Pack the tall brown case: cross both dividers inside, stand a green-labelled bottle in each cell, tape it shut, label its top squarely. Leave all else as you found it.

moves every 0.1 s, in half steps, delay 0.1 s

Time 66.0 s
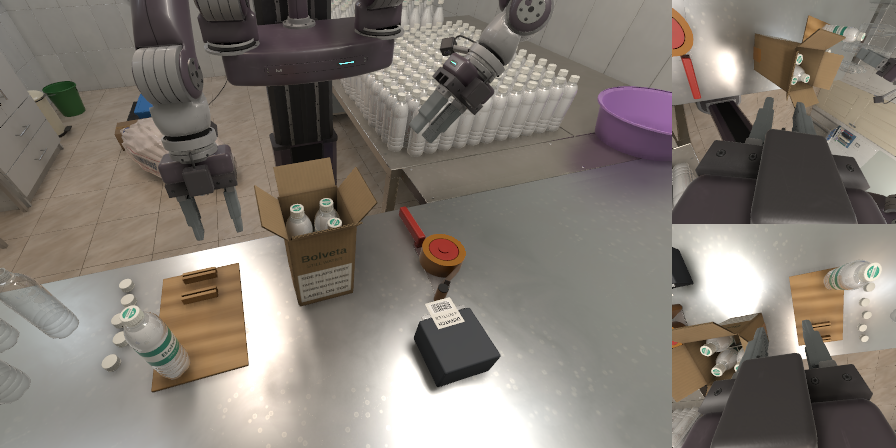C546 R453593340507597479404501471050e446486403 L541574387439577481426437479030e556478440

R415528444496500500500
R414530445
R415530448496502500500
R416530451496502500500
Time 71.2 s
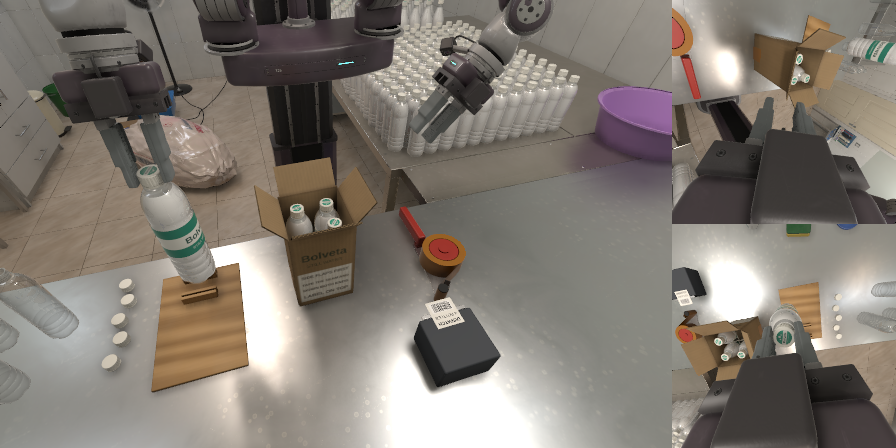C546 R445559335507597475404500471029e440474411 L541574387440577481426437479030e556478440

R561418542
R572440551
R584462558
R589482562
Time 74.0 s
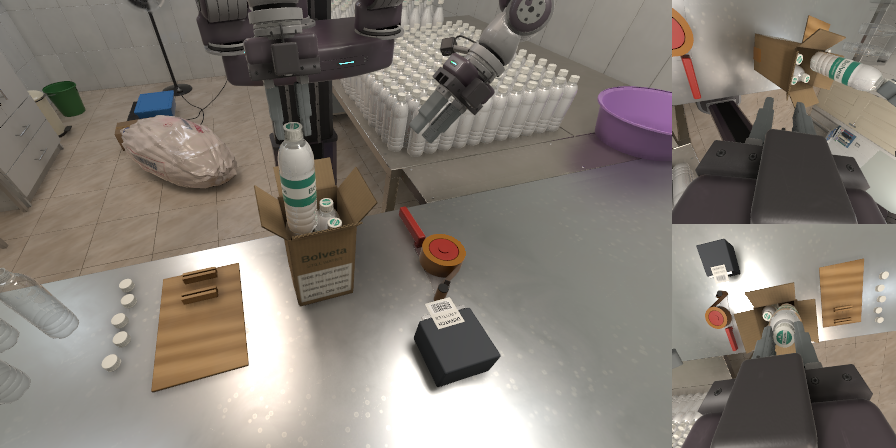C546 R486563363508596474404500471029e457465429 L541574387439577481426437479030e556478440

R496572500
R497560501
R498548504
R498540506
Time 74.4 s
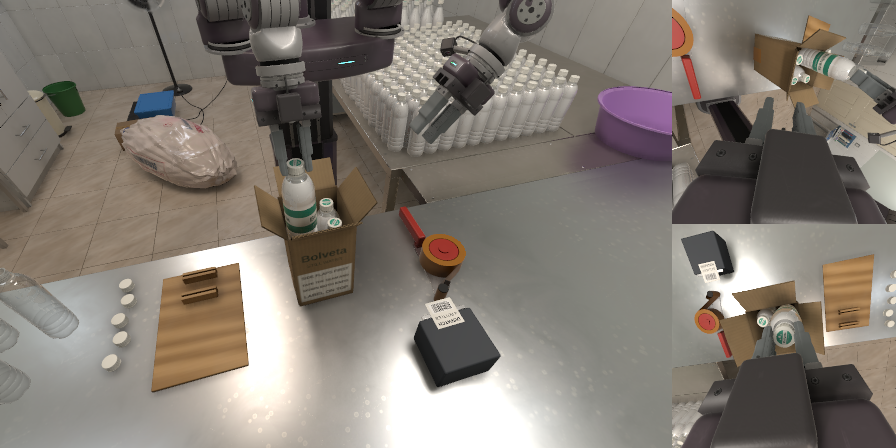C546 R486579362508596474404500471029e460471422 L541574387439577481426437479030e556478440

R498540506
R498544504
R499560502
R499576502
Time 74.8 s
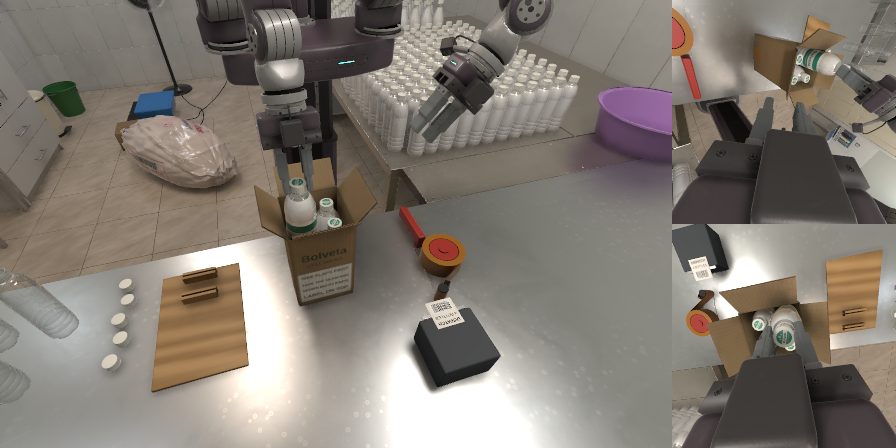C546 R486589362508596474404500471029e463477417 L541574388440577481426437479030e556478440

R498588504
R498586504
R498574506
R500556506
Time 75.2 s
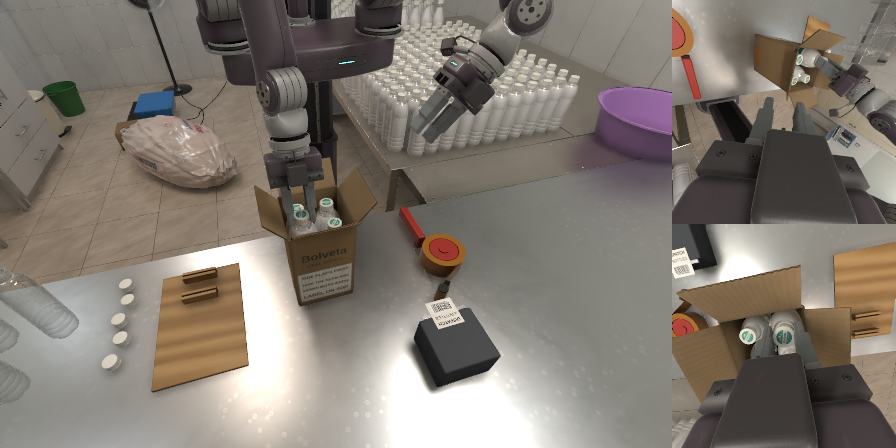C546 R486609362508596474404500471029e466490409 L541574387440577481426437479030e556478440

R500538506
R500530506500500500510
R498516504500500500508
hold
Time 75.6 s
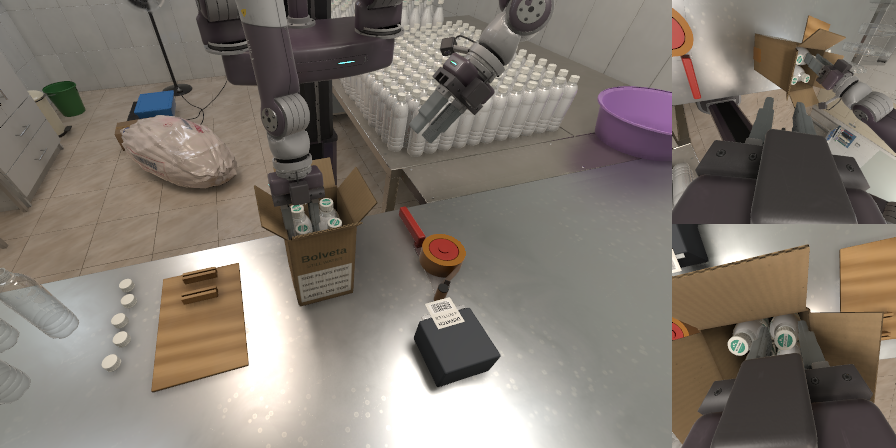C546 R486617363508596474404500471039e467499407 L541574387440577481426437479030e556478440

hold
hold
hold
hold
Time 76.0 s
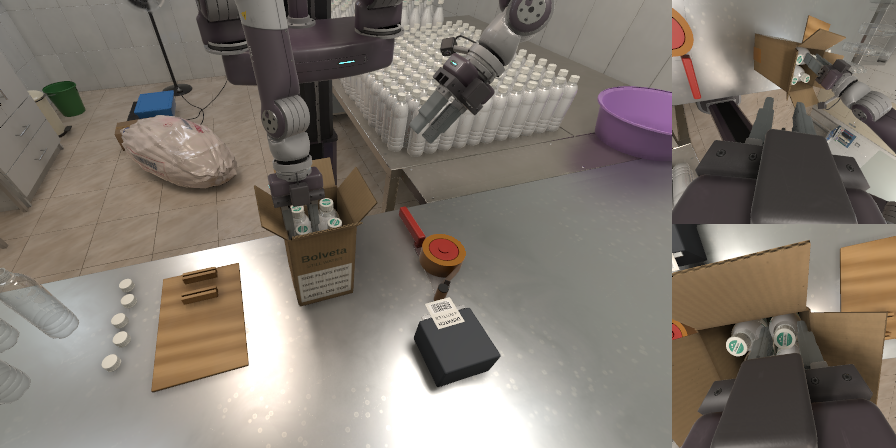C546 R486617363508596475404500471037e467500407 L541574387439577481426437479030e556478440

hold
hold
R498476504 L494502500493516491470
R498448504 L488508497487534484500
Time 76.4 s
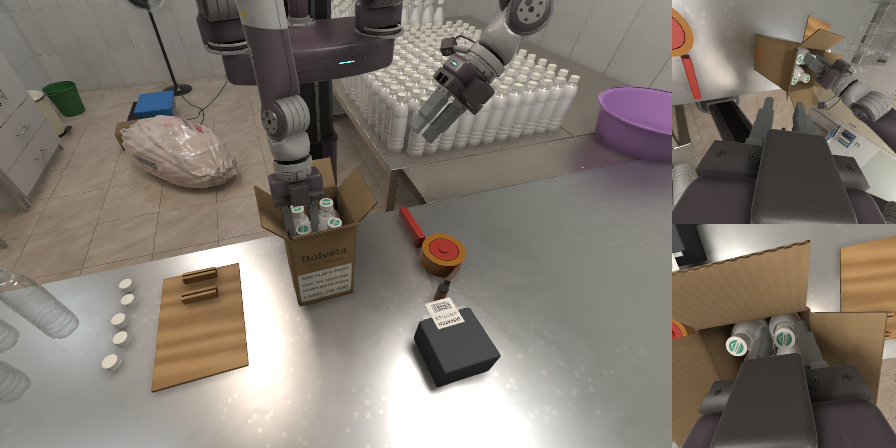C546 R486617363508596475404500471037e467500407 L541574387440578482425437480030e556478440

R491422505 L484510496482542482500
R485410509500498500463 L483510495482544482500
R475416514498488499500 L485508494482544480500
R467432512496476498500 L487508495482542480500
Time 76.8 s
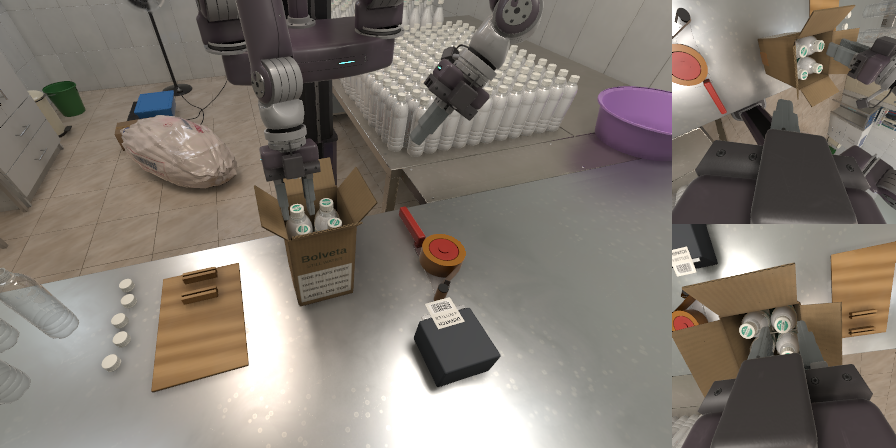C546 R484601364508596474405500469024e465487410 L538577386447584489416448513000e553479438

R466456510496468498500 L489508495483534482500
R467474506494466498500 L489506495488528487500
R467482506495464496500 L491504496489524489500
R465484507493460497500 L493504497489526489500
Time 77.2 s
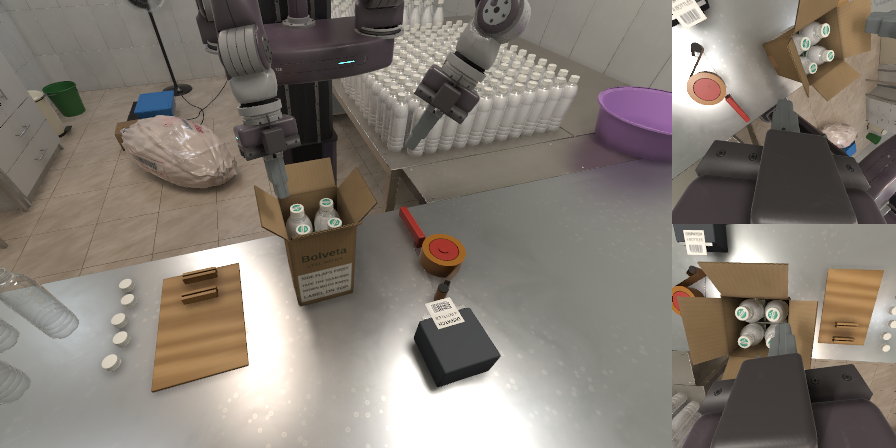C546 R477592365516595473414500449000e457478415 L536578384455589493417461539000e548479436

R455486510489446495500 L491506496486532486500
R445490512487434495500 L488510493482540482500
R442492515487430495500 L486514492480542479500
R445496514486428497500 L485520489482542480500
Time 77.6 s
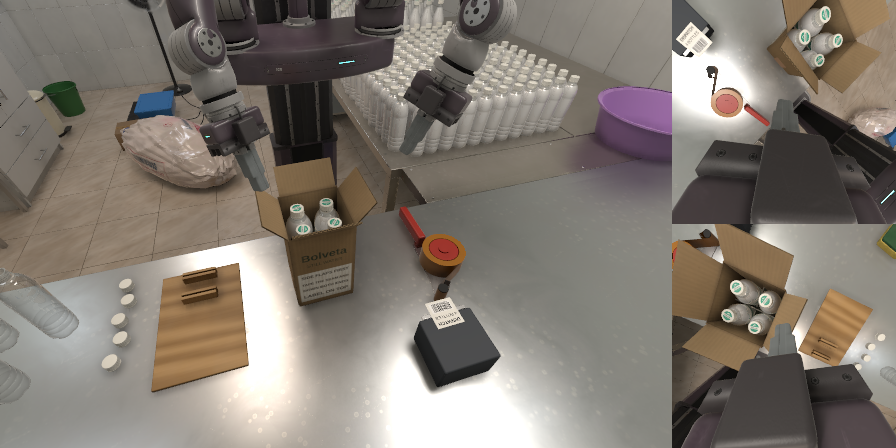C546 R467590366531592475442498419000e445482424 L534581383464593493426476563000e545479435

R452506513486428497500 L486526488482544480500
R463518511486428497500 L486534488480544479500
R475530509486428497500 L484544487480544481500
R483536510488432497500 L483548489482542482500
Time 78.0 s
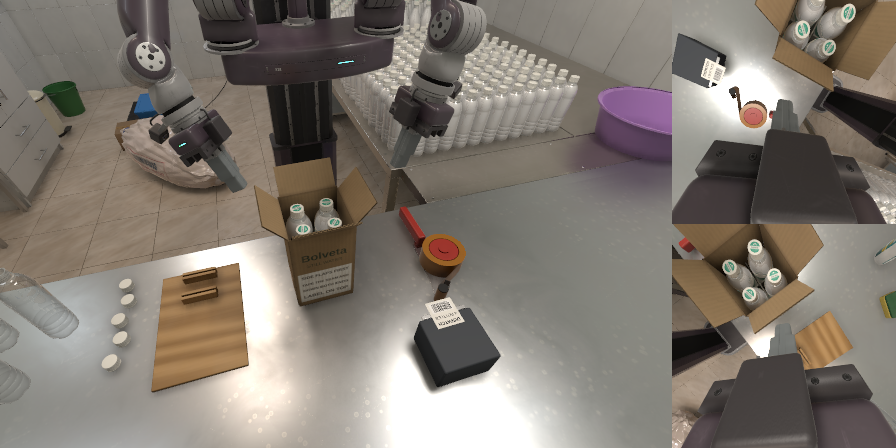C546 R457592368545588487491490401000e437489424 L531587379476597490448496586000e539481433

R488534508491444496500 L485544489485534483500
R493524508493460497500 L488534493487524488500
R495512507494478500500 L494518498492514494500
L499506502497506497500
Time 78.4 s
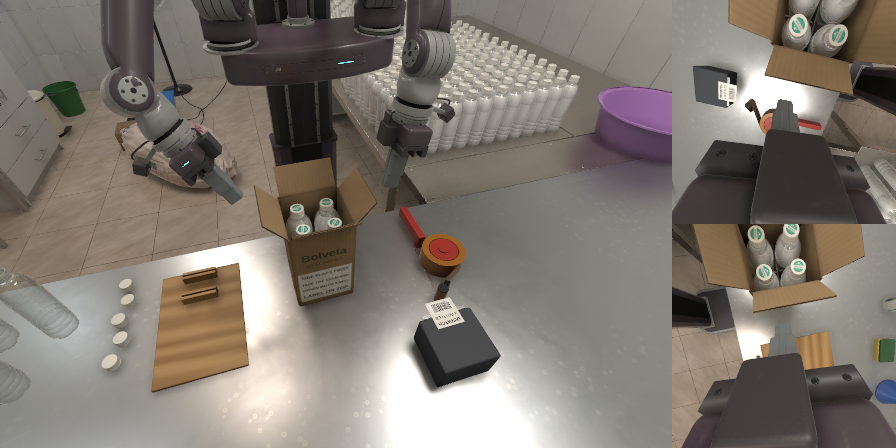C546 R455599369550587499527483405000e433497417 L528596377484598486470509595000e535486429

R503498503
R503498503500500500500
hold
R500498500
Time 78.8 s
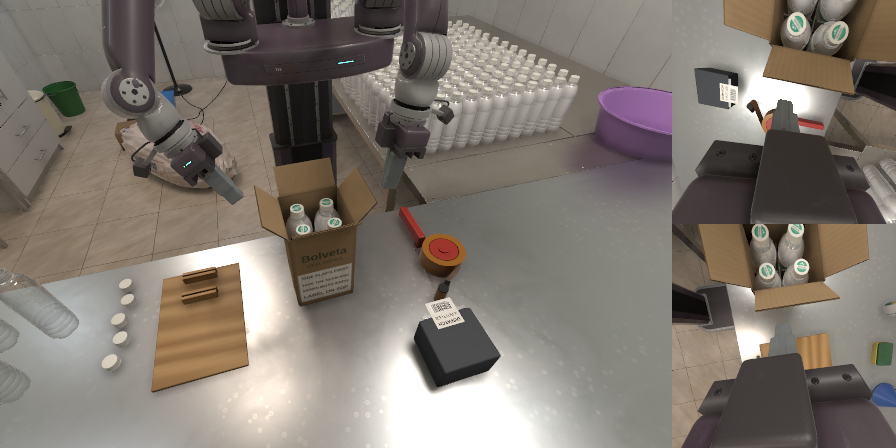C546 R455599369550587499529482406000e433498417 L528597377484598485471510595000e534487429

hold
R501498503
R503498503 L503496503
hold
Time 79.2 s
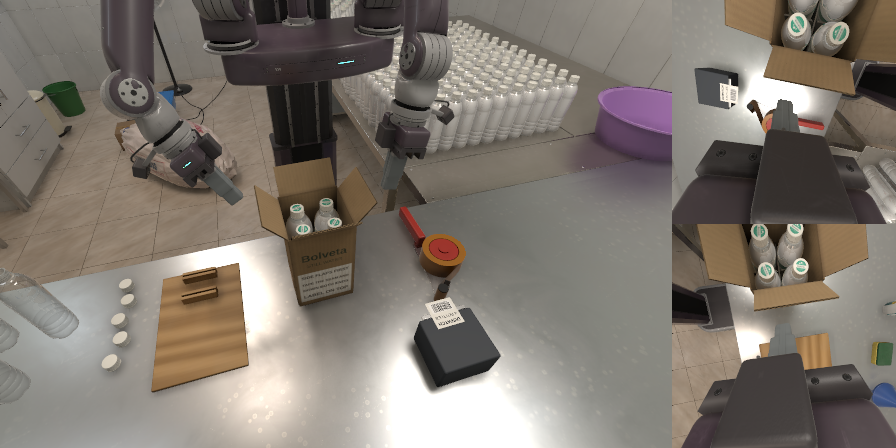C546 R455599369550587499529483406000e433498417 L528597377484598485471510595000e535487429

L503498503
hold
R501498503
hold
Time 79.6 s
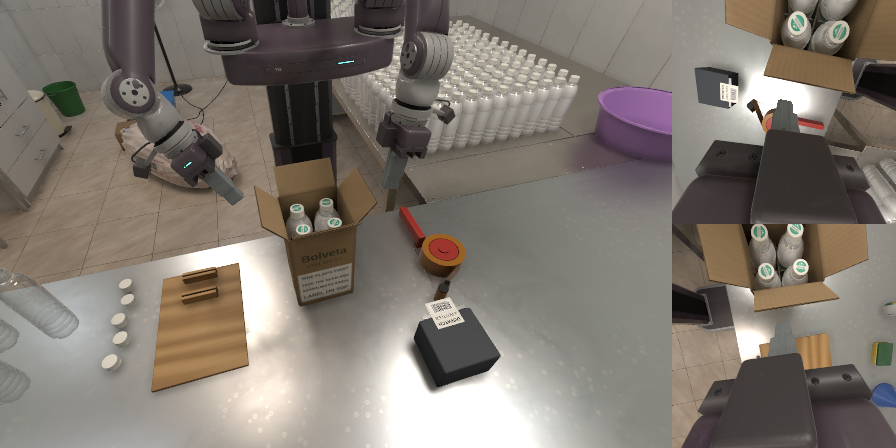C546 R455599369550587499529483406000e433498417 L528596377484598485471510595000e535487429

R512508507 L491508501
R530522512 L477522497499500502500
R541518515 L468522493
R546500514 L464512492
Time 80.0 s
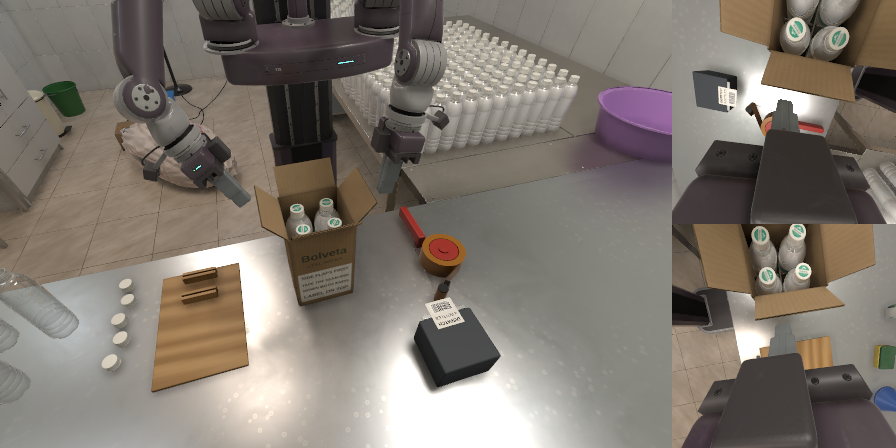C546 R459602371550587499529483406000e434499417 L525600376484598485471509595000e534489428

R550484516 L460494492
R554480520 L457482493
R559488520 L454480492
R559500520 L450488490
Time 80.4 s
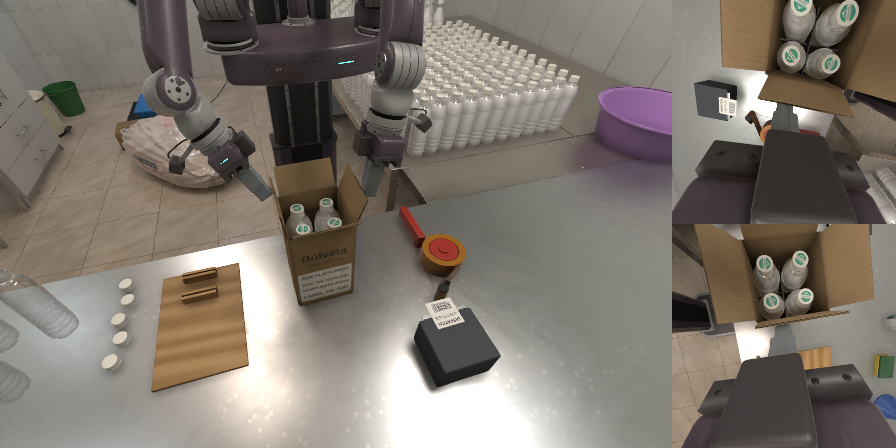C546 R470600374549587499528483406000e440497419 L516598373484598485471510595000e529489427

R555516518 L451498488
R550530516 L451508487
R539538511 L455520488
R527538509 L459528490
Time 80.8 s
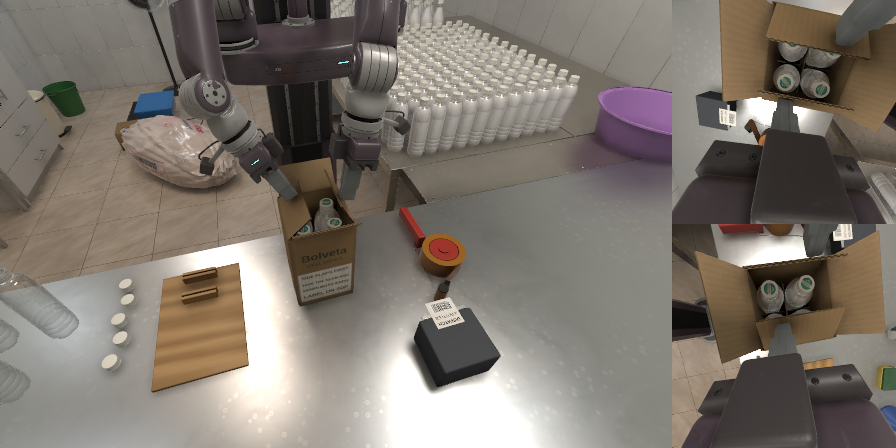C546 R480604377549587499528483406000e445498420 L505599370484598485471510595000e522491426

R517528507 L463528491
L463520491
L462514493
L462510493
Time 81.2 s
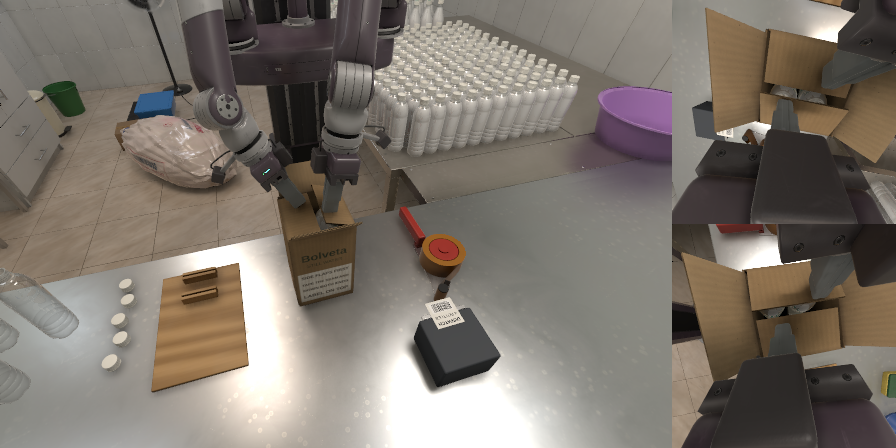C546 R483609378549587499529483406000e448502419 L497604368484598485471509595000e517497423

L470514494
L486522498
R501502503500500500500 L496520500
hold
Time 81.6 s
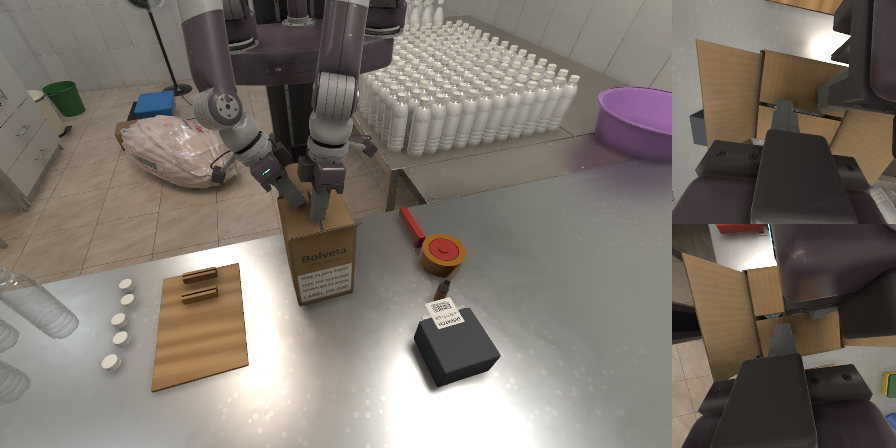C546 R483609378549587499529483406000e448502419 L492608366484598485471509595000e514501422

hold
hold
R499472508
R495444517
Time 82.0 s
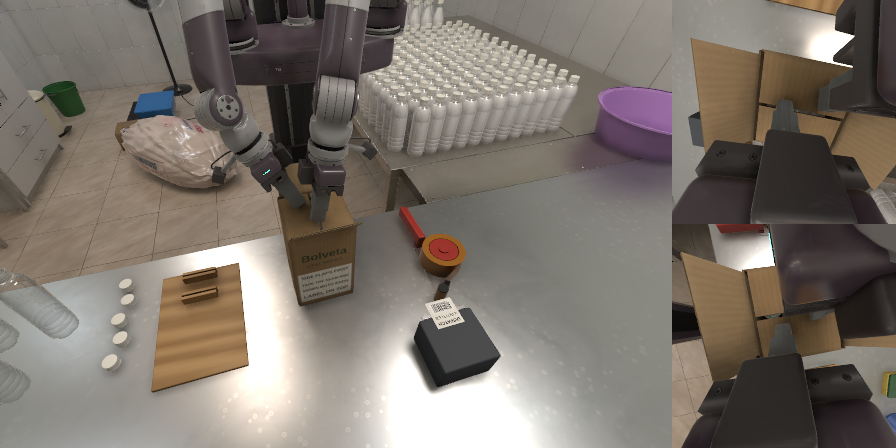C546 R483609378549587499529483406000e448502419 L492609366484598485471509595000e513502421

R487424536
R483424558
R479448584
R477476599
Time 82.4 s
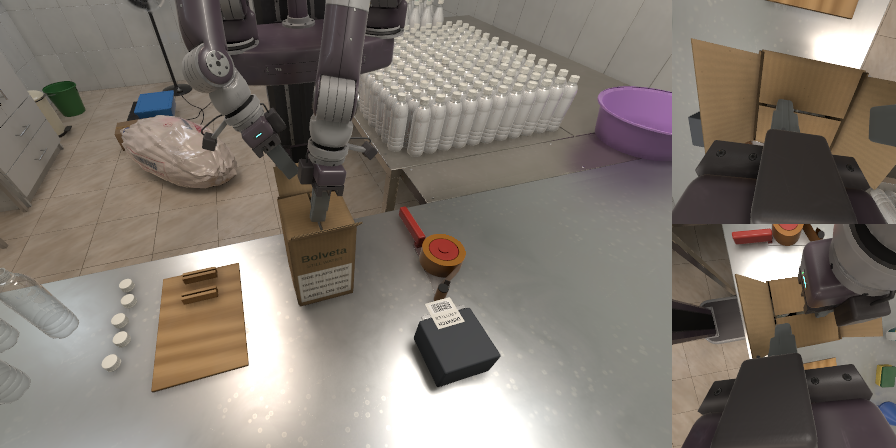C546 R480594387549587498528482406000e445491429 L492608366483598485471509595000e513502421

R479504589
R486524566
R496542531e503504460 Le500504500
R503548499e506524448
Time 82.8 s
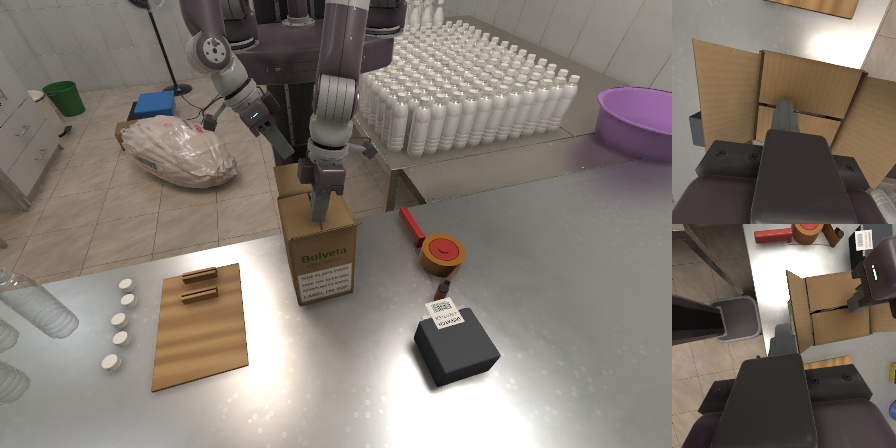C546 R476596403549587498528482406000e443485438 L492608366483597485471510595000e513502421

R509520473e506516464
R512482460e506494481
R515468452
R515478448
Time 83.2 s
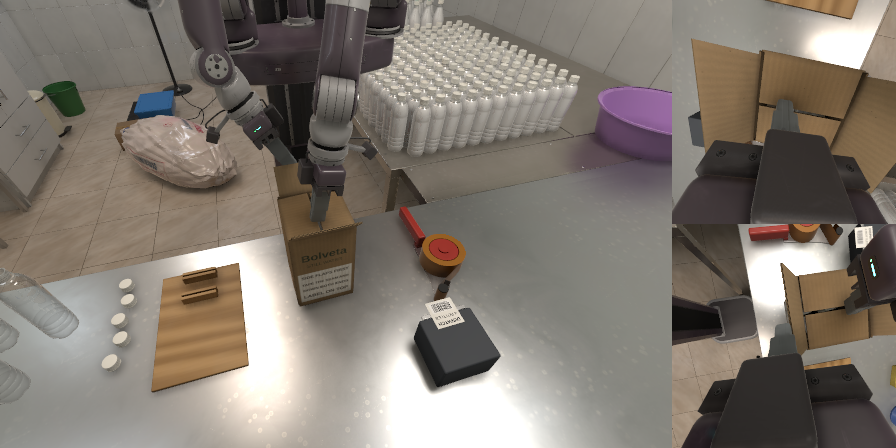C546 R478598396549587499529483406000e445487430 L492608366483598485471509595000e514503422

R517494442
R518508440
R515524448
R512538455 L502498501497500501500
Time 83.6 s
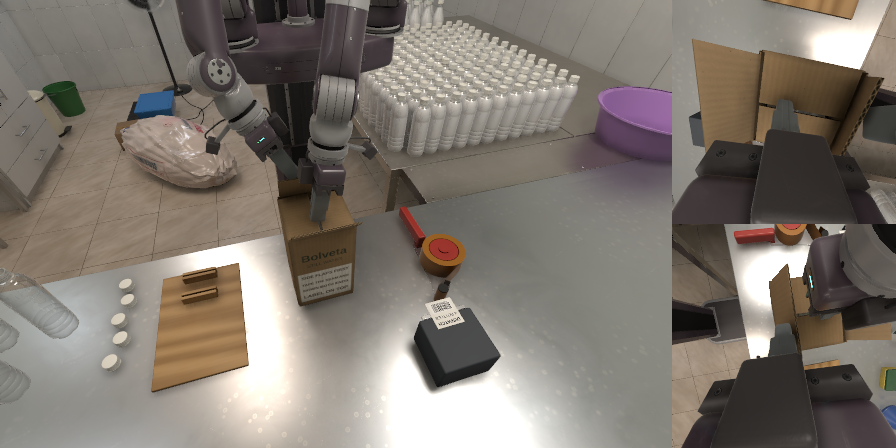C546 R482598384549587500529483406000e447488422 L492608366483597485471510595000e513502421

R508544469 L506476500491500501500
R505542483 L511450494484502502500
R502526494 L519430480479502504500
L526422463474502506500
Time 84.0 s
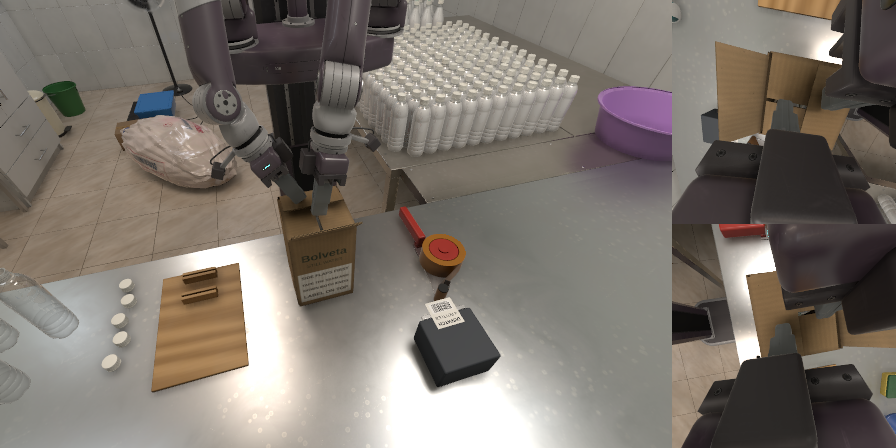C546 R484607378550587500529483406000e448497415 L493602365482596477472517594000e515498424

L532442437478502506500
L535470415484504507500
L532496411489504506500
L526510426491502507500
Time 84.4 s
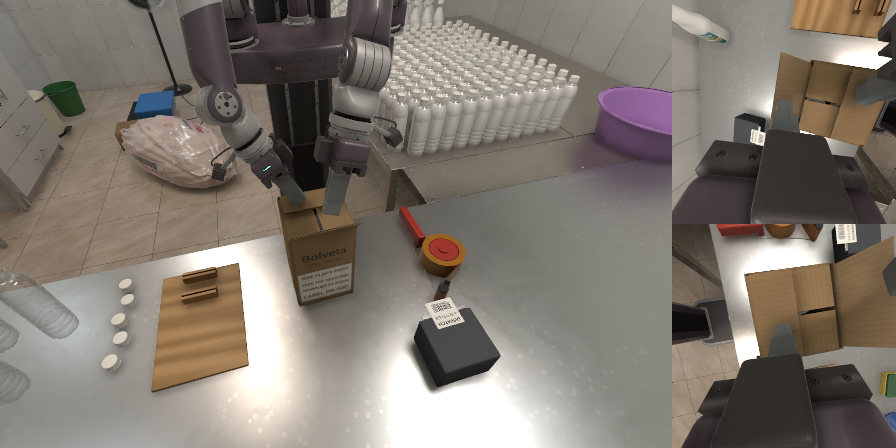C546 R484607378549587499529483406000e448498415 L500591350477590464472529592000e521494425

L519530460
L509542493
L499526517
L493502532
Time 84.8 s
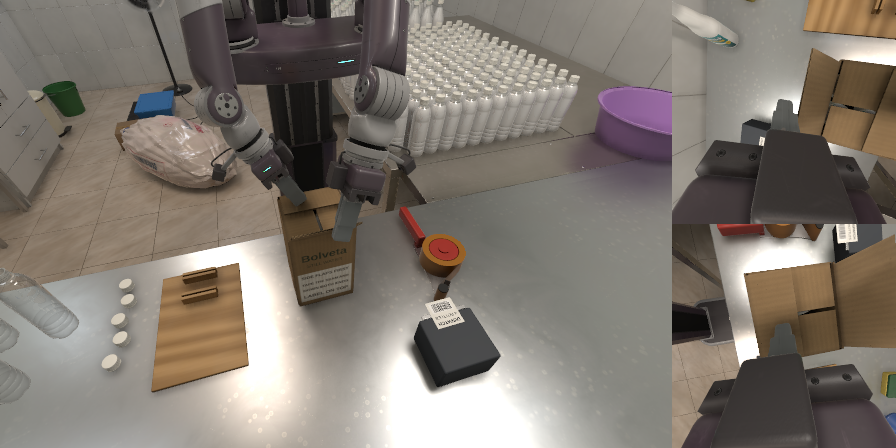C546 R484607378549587499529483406000e449498415 L503598343475589462472531591000e524504420

L489482543
L487478553
L485488559
L483498562
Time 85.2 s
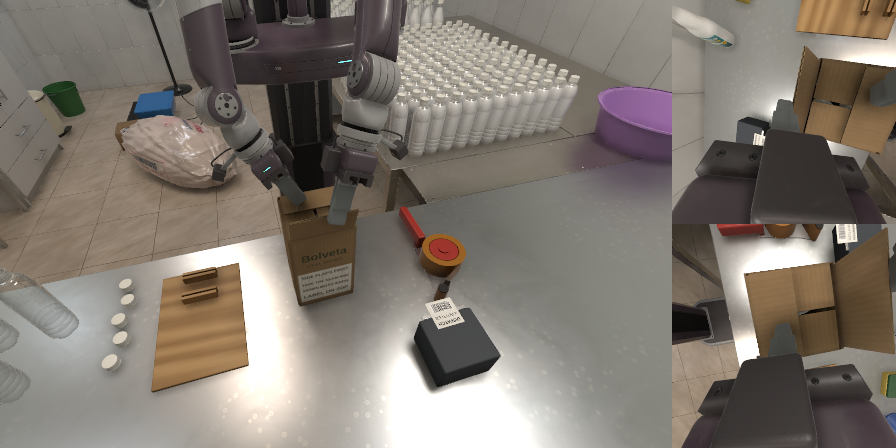C546 R484607378549587499529483406000e449498415 L501595352475588461472532590000e522498424

L483510562
L485520559
L486532550
L489542543
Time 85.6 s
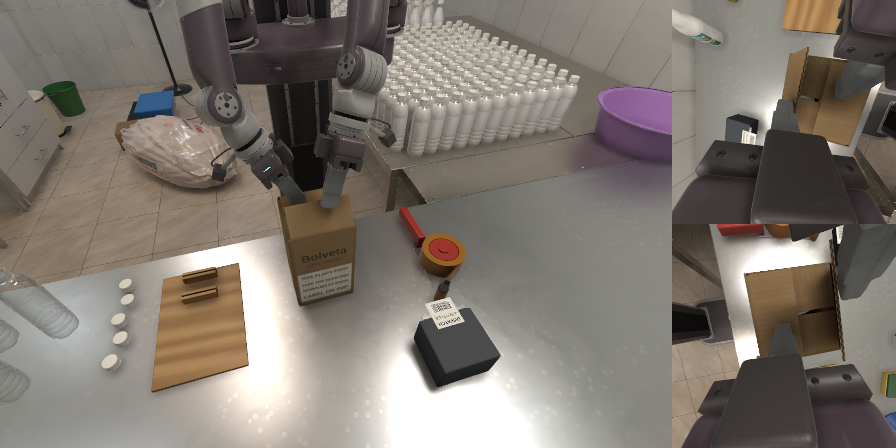C546 R484607378549587499529483406000e449498415 L497597363475588461472532590000e520494431

L491546533
L495542522
L498528514
hold
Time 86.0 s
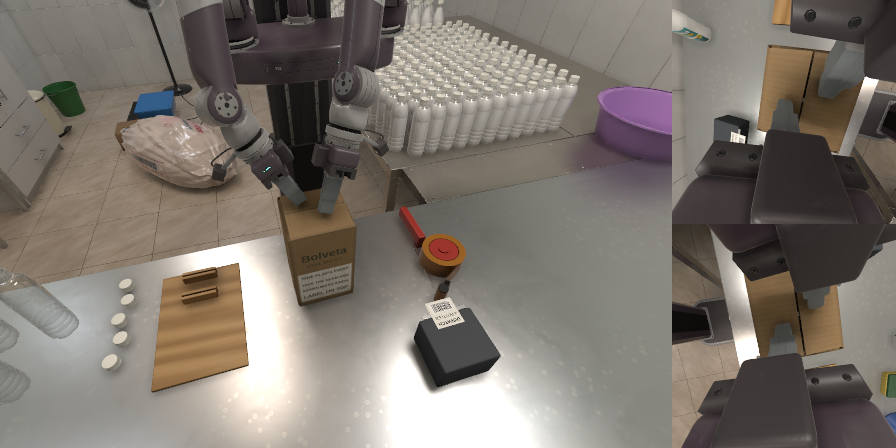C546 R484607378549587499529483406000e449498415 L496606368475588461472532590000e519500434

hold
hold
R495480513 L507480492
R490456524 L516454483
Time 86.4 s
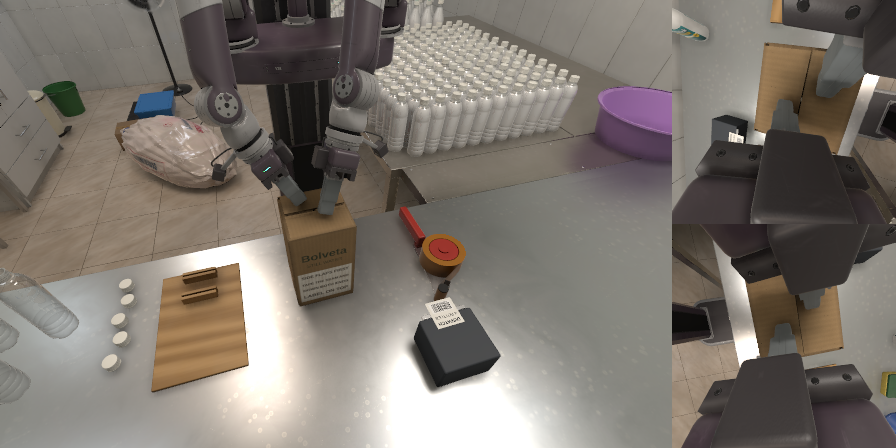C546 R483607378549587499529483406000e449498415 L496606369475589461472532591000e519501434

R485436531 L530432480504500502500
R488424534502504501540 L545422490509498504500
R511428531510520497540 L573424517511490505500
R540440525519540495540 L594432545511480505500
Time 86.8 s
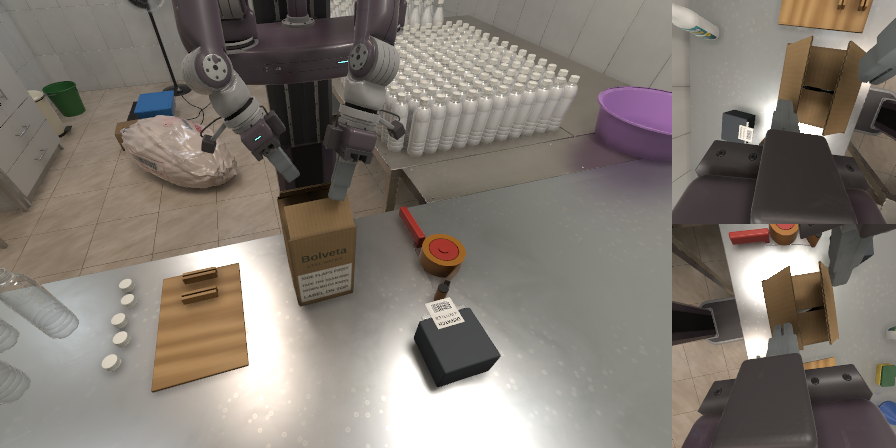C546 R481594383549587498525483405018e446487423 L503592365474590465470527591000e523491432

R567454521528560494517 L608444564510476502500
R581466518535572493500 L615458573510474502500
R583476514539578490500 L620470577510472502500
R577484512537578489500 L618476576511470500500
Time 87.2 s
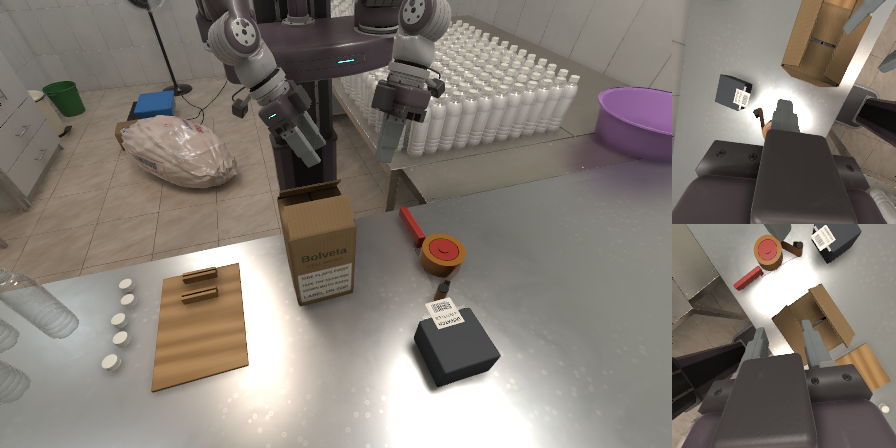C546 R495585387551586493479504402050e451479429 L527581379477591466454521586000e534478443

R572492510537578489500 L617482578511470500500
R570498509537580489500 L618486581510470502500
R566504508537580489500 L617488583510470502500
R563510509535580488500e523502501 L617490585509468499500e545478538
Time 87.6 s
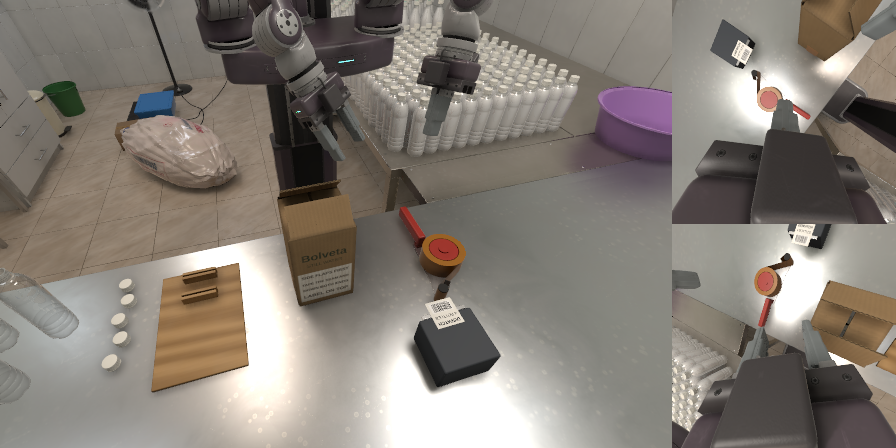C546 R510584389550586486430530435050e459477430 L551578396483593468436514575000e544472455

R560516507535582488500 L616490586509468499500
R556520506535582488500 L616490586506468500500
R553528507533582488500 L616488586504466500500
R552532506531582489500e552526500 L611486587503468499500e521498524
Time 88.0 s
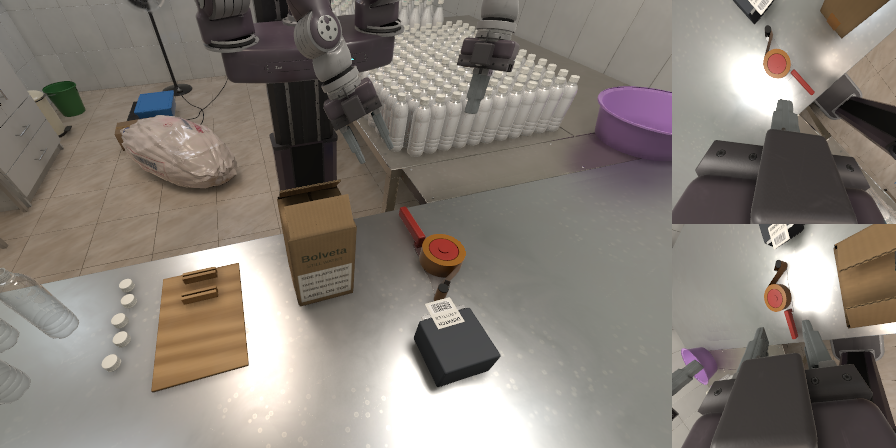C546 R523588390545587479411545495050e469479431 L576575414488594468420510559000e553468464

R548536509529582488500e550534505 L602482583503470497500e528496542
R544540509527582487500 L592482577502472496500e526494537
R540542512526584485500 L570484561502478496500
R540544514526584485500 L547488543502486496500
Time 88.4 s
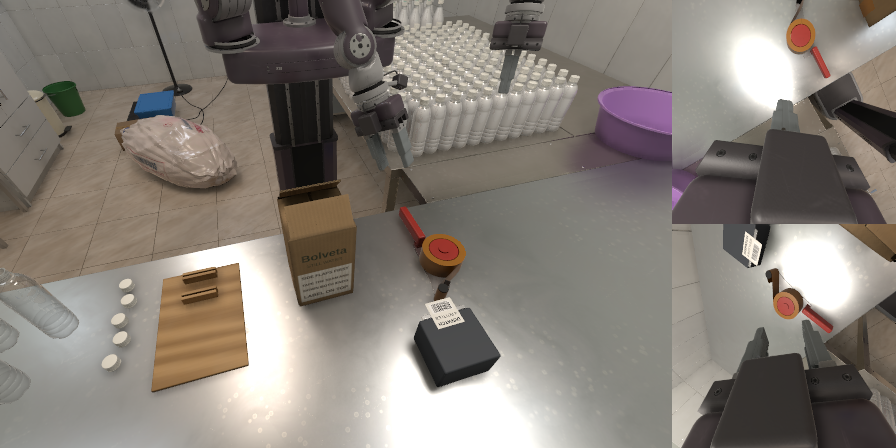C546 R534597392536589472431546556050e480487432 L597572431496594467409510541000e559467473

R537550515524584484500 L523490522502492496500
R534554516521584485500
R531556519519584484500
R532556522518584482500
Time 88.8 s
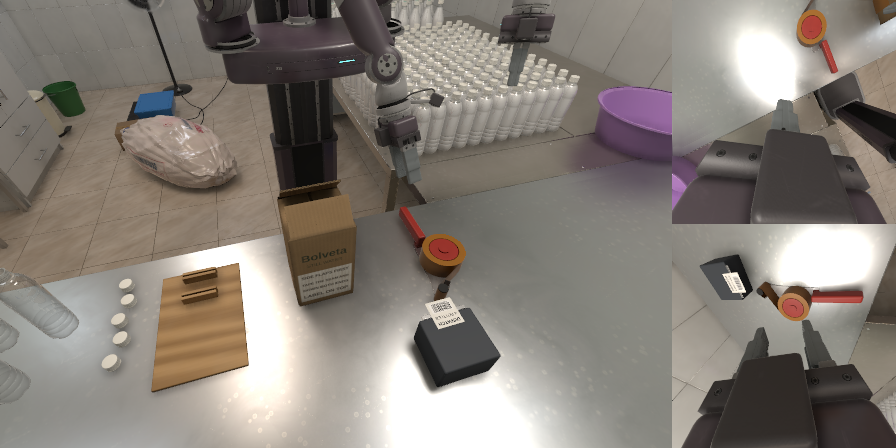C546 R542608395526591467483538591050e486501437 L602571435499595467408511536000e560466476

R531558524516586481500
R529558525515586480500
R527558524514584477500e523582518 Le500498500
R527556524512582475500
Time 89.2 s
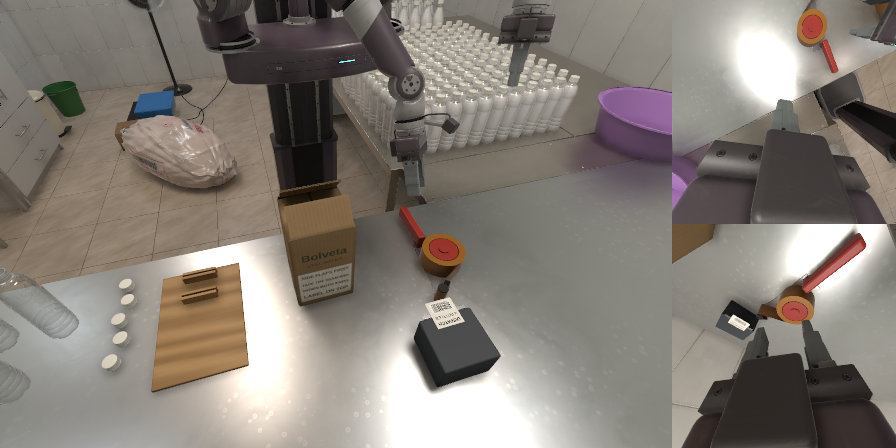C546 R549621400516592464546525585050e493518441 L602571435499595468408512536000e560466476

R528554527512582475500e530568512 Le503498499
R529550525512580475500e536554506 Le504496500
R525542519510568476500e533544505 Le504498500
R520530515508550481500
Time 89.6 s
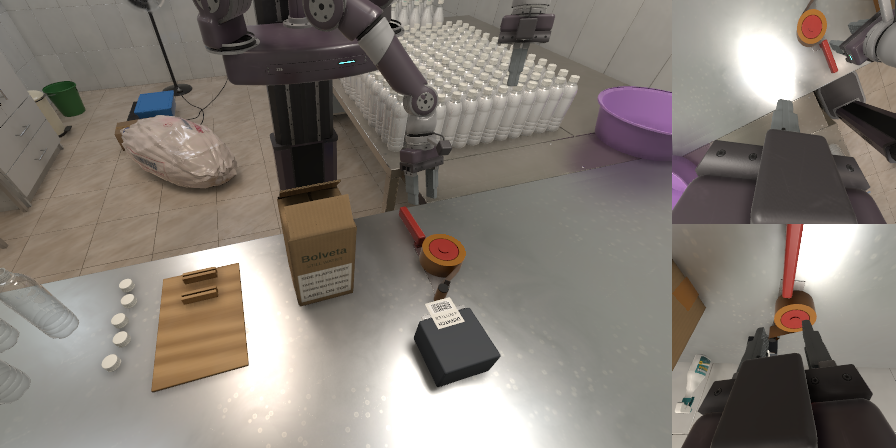C546 R555632405510593464589508545050e499532443 L602571435499595468408512536000e561466476

R510514508505528489500
hold
hold
hold
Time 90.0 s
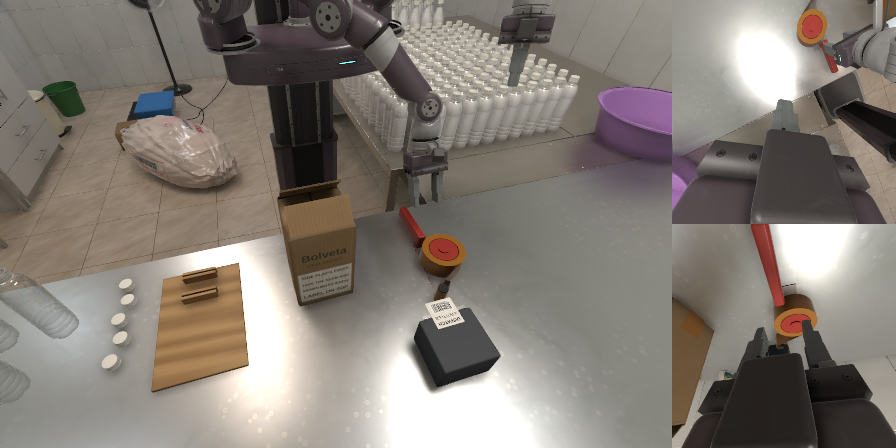C546 R557635407510593465596501528050e501537444 L602571435499595468408511536000e561466476

hold
hold
R496500500 L497498501
L496498500
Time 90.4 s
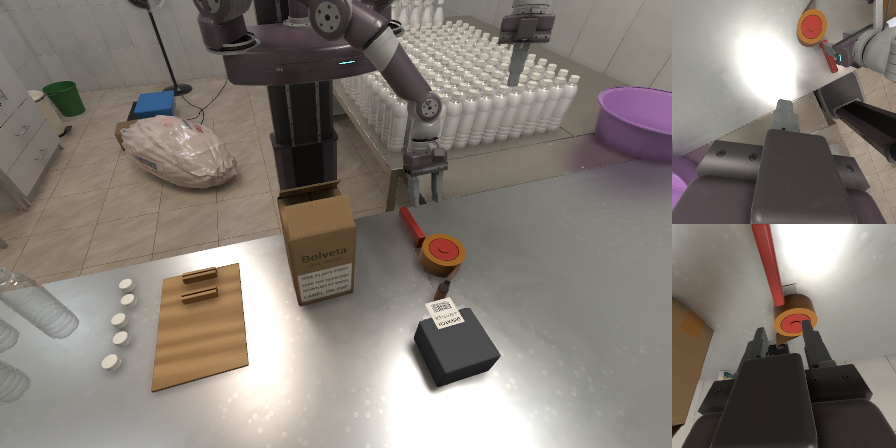C546 R557635407510593465596501529050e501537444 L602571435499595468408511536000e561466476

hold
L496498500
hold
hold
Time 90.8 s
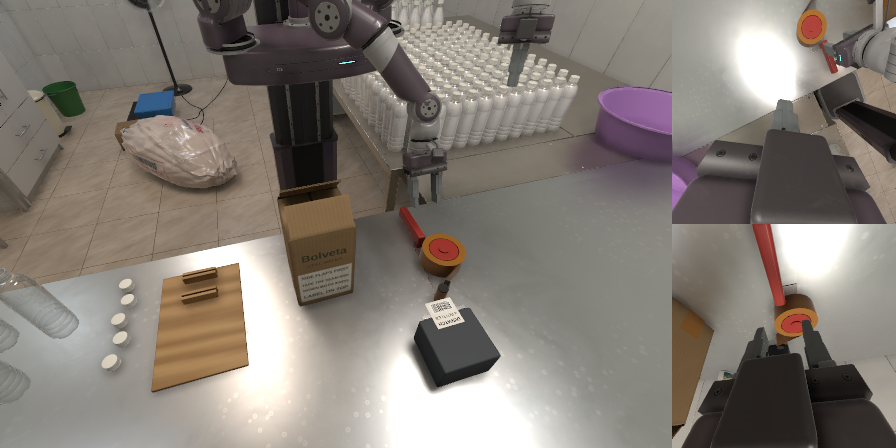C546 R557636406510593465596501529050e501537444 L602571434499595468408511536000e561466475

R497502501 L497502501
R497516501e502520501 L497516503e499522502
R497532501e502536501 L497532503e499540502
R497544501e499548502 L497544501e497552503
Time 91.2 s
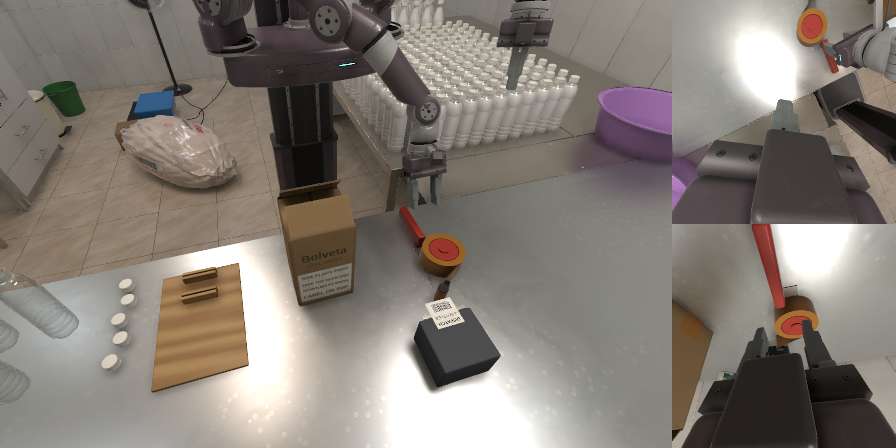C546 R557639406510593465596501529050e501538444 L601574435499595468408511537000e561467475

R497546501e499550502 L497546501e499552502
R497546503e502550501 L495546502e502550501
R497534501e502538501 L497534501e502538501
R497518501 L497516501e503520499
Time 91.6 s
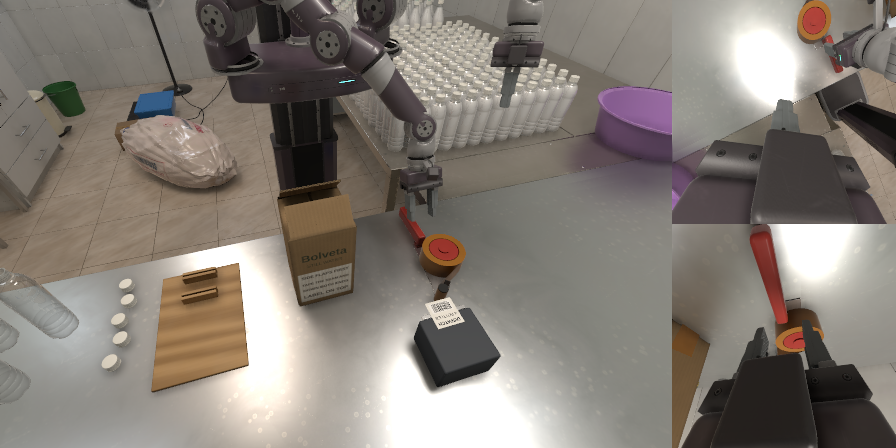C546 R557649407510593465596501529050e501549444 L601584435499595468408511536000e560478476

Le504506500
hold
hold
hold
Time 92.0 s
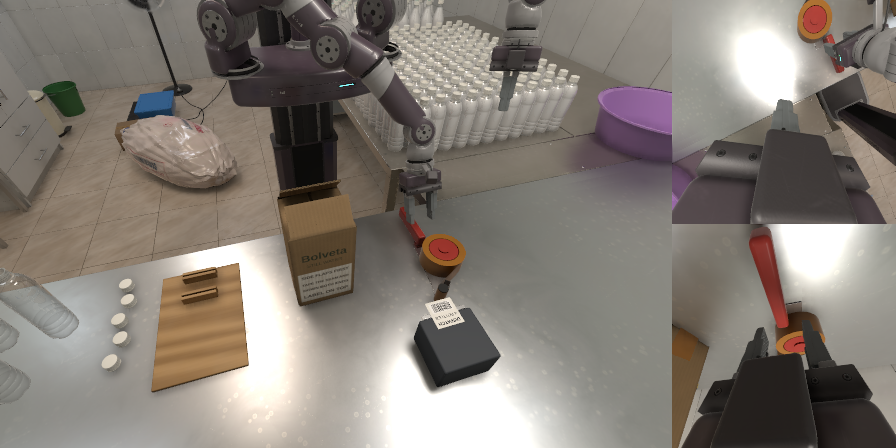C546 R557650407510593465596501529050e501551444 L602585434499595468408511536000e560480476

R496522494499500502500e511512494
R495546487
R493558484
R497554486498498499500 L497498501
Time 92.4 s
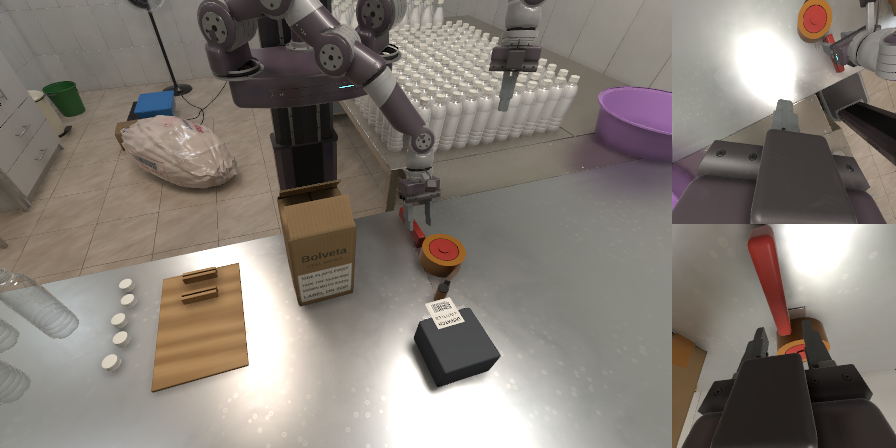C546 R557657405509593465596502529050e503555443 L602585435499595468408512537000e560481476

R497550490
R500542494
R499524497e509520495 Le503500499
hold
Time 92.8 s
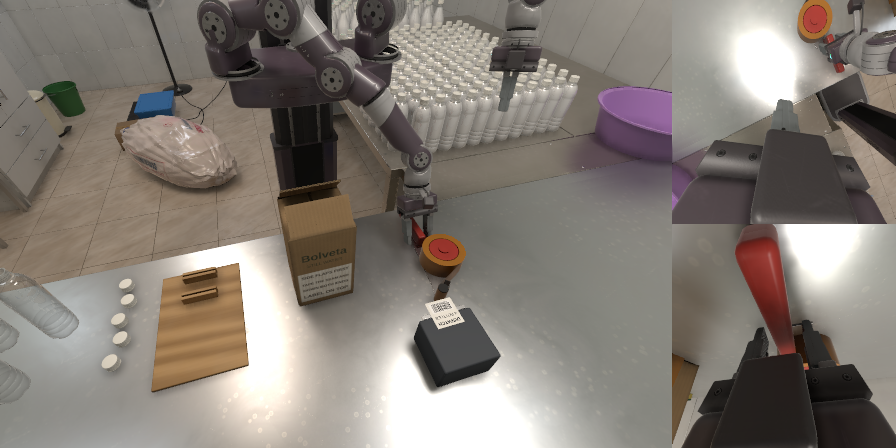C546 R557667402509593464596502529050e503566441 L602585435499595468408512536000e560481476

hold
R497498501500500500460
R497498501500500500460
R497500501500500500460
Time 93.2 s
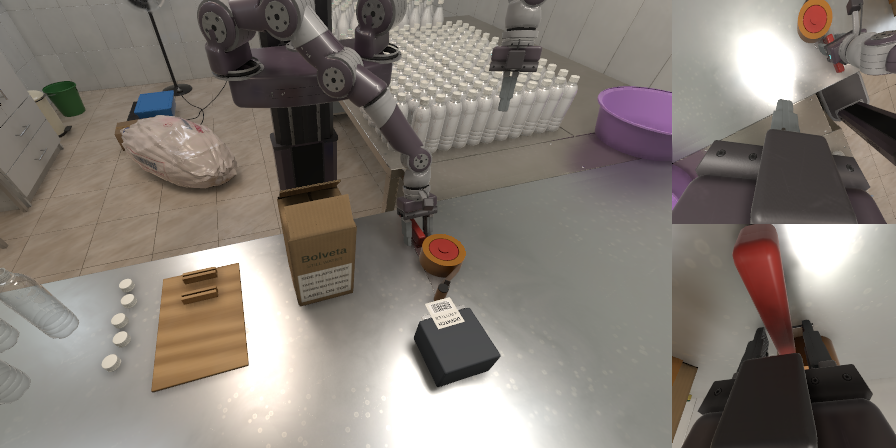C546 R557667402509593464596502529036e504566441 L602585435499595468408511536000e560481476

R497500501500500500474
hold
hold
hold
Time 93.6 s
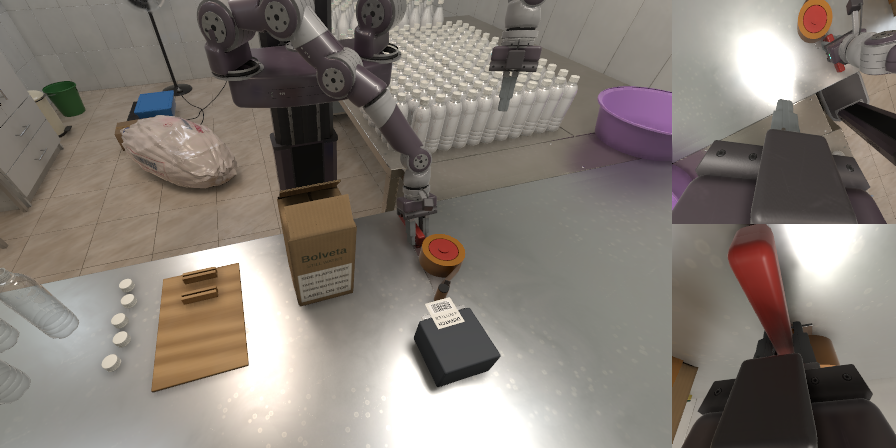C546 R557667402509593464596502529026e504566441 L601585435499595468408512536000e560481476

hold
R497476501
R498452499
R502432490496496500500
